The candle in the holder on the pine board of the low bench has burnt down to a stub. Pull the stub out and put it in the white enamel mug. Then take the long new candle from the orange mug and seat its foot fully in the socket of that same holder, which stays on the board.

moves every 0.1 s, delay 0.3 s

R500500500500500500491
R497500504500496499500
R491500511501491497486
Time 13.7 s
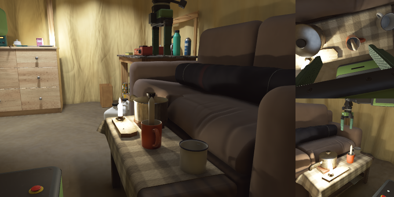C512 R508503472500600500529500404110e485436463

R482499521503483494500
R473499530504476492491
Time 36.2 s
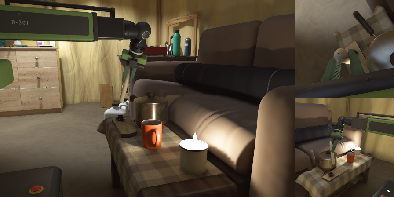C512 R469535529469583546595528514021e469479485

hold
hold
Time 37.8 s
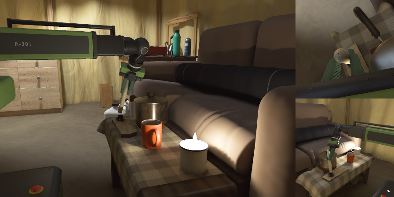C512 R467551533468583546595528516021e468496488

R500500499500500499500
R499501498
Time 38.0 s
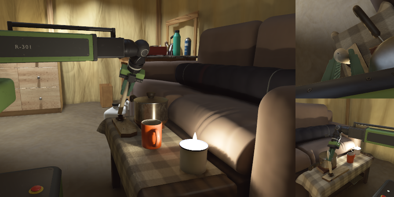C512 R467552533468583547595528516021e468496488

R499501498500500498500
R498501498500500498500
R498501499500500497500
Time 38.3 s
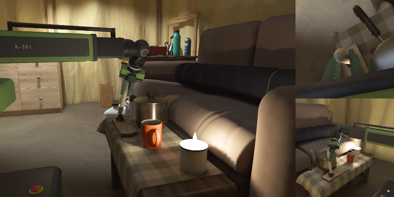C512 R467552532469583547595527516021e468496487

R498501499500500497500
R499501500500500497500
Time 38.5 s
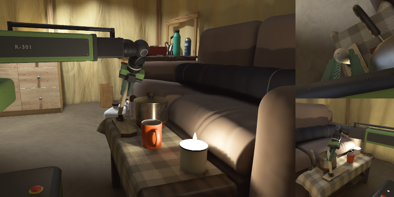C512 R467552532469583547595526516021e467496487

R500502500500500497500
R500502500500500497500
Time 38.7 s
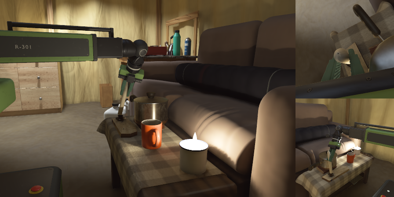C512 R467552532471583547596525516021e466496487

R500502500501500497500
R498502500501500496500
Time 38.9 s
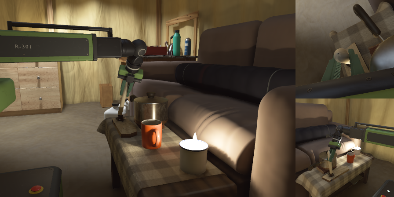C512 R467553532472584547596523516021e465496487

R497502500501500495500
hold
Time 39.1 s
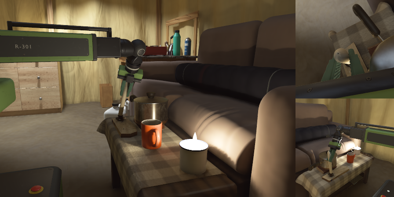C512 R467553532473584547596522516021e464496487

hold
hold
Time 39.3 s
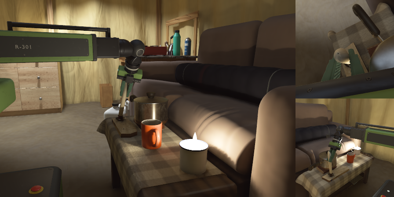C512 R466553532476585547597519516021e462496486

hold
R497500499501500496500
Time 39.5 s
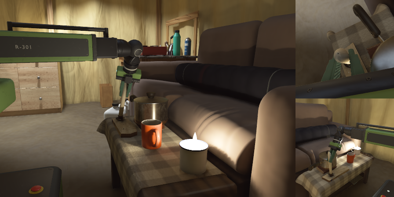C512 R466553532477585548597518516021e461496486

R494501498501500493500
R491501498502500490500
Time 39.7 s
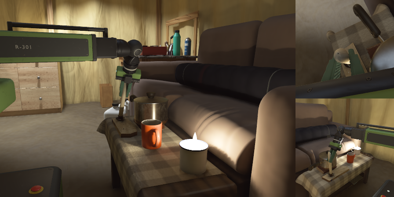C512 R466553532477585548597517516021e461496486

R490501497502500489500
R490501498502500490500
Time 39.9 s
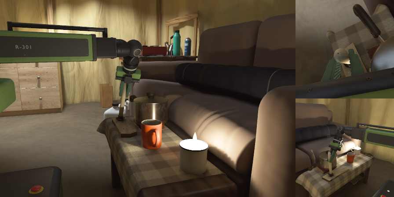C512 R465554532479585548598515516021e459496485

R491501498501500491500
hold
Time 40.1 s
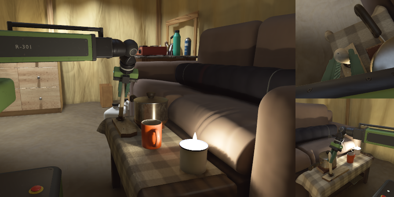C512 R463554531486586549598507516021e454496484

hold
hold
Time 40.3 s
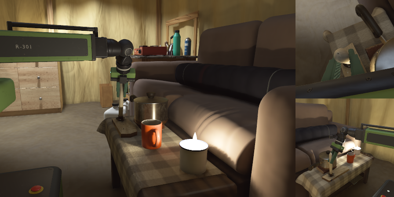C512 R462554531490586550599502516021e450496483

hold
R500500500
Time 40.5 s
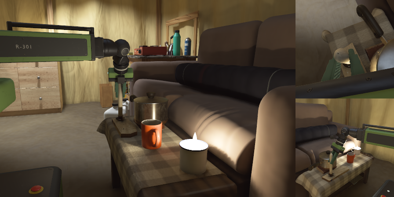C512 R461554531491586550599501516021e448496482

R500504500e499504500
R500509500e499510500
R500513500e499513499
R500511500e499511499
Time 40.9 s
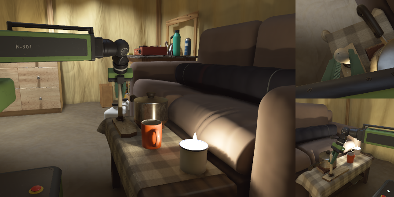C512 R461554531491586550599501516021e448496482

hold
R500502500
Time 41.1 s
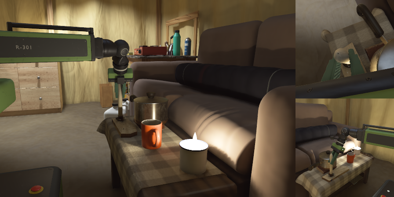C512 R461556531491586550599501516021e448498482

hold
hold
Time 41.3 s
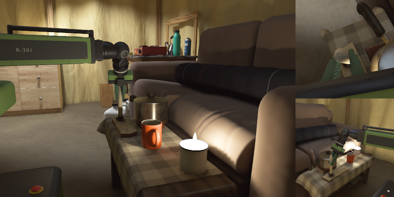C512 R461557531491586550599501516021e448500482

R500500501500500499532
hold
